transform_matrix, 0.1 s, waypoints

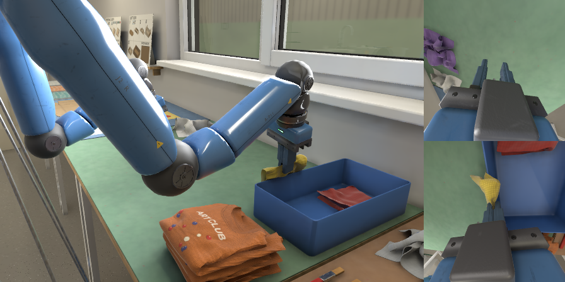R 593 -151 896, 16 18 -97, 2 -98 -18, 4. L 464 297 876, 31 0 -95, -95 0 -31, 31. Base. Camera 41 -688 1209, 51 80 -32, 84 -54 0
right matrix: 0.986 0.019 0.165 0.593 -0.011 -0.984 0.180 -0.151 0.166 -0.179 -0.970 0.896; gripper: 0.004
left matrix: 0.001 -0.952 0.307 0.464 -1.000 -0.002 -0.001 0.297 0.001 -0.307 -0.952 0.876; gripper: 0.031
base: 0.000 0.000 0.000

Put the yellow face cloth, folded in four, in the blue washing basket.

right matrix: 0.982 0.014 0.188 0.593 -0.009 -0.992 0.123 -0.161 0.188 -0.122 -0.974 0.896; gripper: 0.006
left matrix: 0.001 -0.953 0.302 0.464 -1.000 -0.003 -0.005 0.296 0.005 -0.302 -0.953 0.877
